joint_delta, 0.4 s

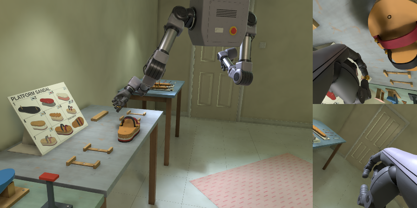R joints -22 -8 139 -26 -58 18, 379 -319 314, 38 -16 -91, 83 -37 41, 5, tips 16 32 108, 22 61 109, 5 44 74, -11 40 66, -27 38 59. L joints -32 30 97 -13 -105 0, 53 564 146, -88 46 -9, -34 -49 81, 0, tips 15 -35 108, 22 -55 110, 5 -43 67, -12 -41 59, -27 -39 54. Torso joints 626. Base. Camera -1275 765 526, 92 -30 -26, -30 -95 3

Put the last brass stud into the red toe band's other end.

R500500500500500500501t500501500i500500500m500500499r500500499l500500499 L472470538461499327500t501498499i500502499m500500500r500499500l500500500 B500500500
